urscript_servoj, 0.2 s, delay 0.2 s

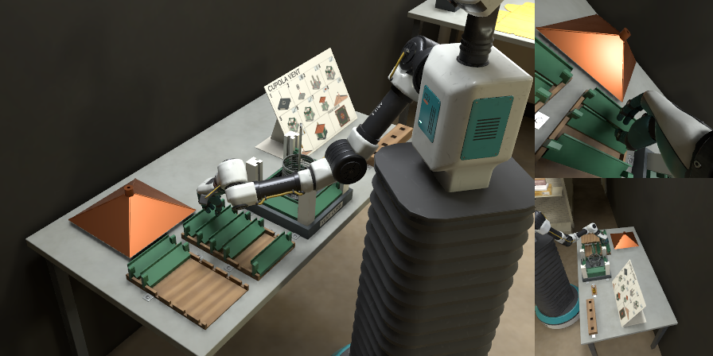R joints 28 0 55 -38 -69 58, 540 -327 78, -15 -12 -98, 62 -79 0, 14, tips 15 32 124, 24 61 125, 6 62 126, -10 40 66, -21 39 59. Torso joints 458. Base. Camera 676 1102 1222, -17 -80 -58, -98 20 1
servoj([0.4822, -0.0026, 0.9547, -0.6586, -1.2074, 1.0110])
rq_move(218)
set_thumb([0.015, 0.032, 0.124])
set_index([0.024, 0.061, 0.125])
set_middle([0.006, 0.062, 0.126])
set_ring([-0.010, 0.040, 0.066])
set_little([-0.021, 0.039, 0.059])
set_torso([0.458])
set_base([0.000, 0.000, 0.0000])

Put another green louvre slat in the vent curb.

servoj([0.4841, -0.0006, 0.9391, -0.6594, -1.1959, 1.0184])
set_thumb([0.015, 0.033, 0.124])
set_index([0.024, 0.062, 0.125])
set_middle([0.006, 0.062, 0.125])
set_ring([-0.010, 0.040, 0.065])
set_base([0.000, 0.000, 0.0006])
